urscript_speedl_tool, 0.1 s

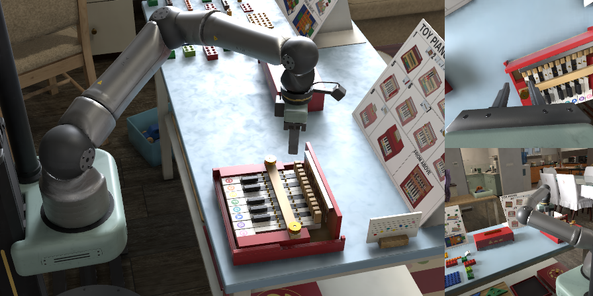R 150 947 1195, 0 100 0, -11 0 -99, 39. Base. Camera 1059, -1 63 78, 100 1 0

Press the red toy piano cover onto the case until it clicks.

speedl(in_tool([0.024, -0.238, -0.007, 0.00, 0.00, -1.02]), a=5)
rq_move(164)
set_base([0.000, 0.000, 0.00])
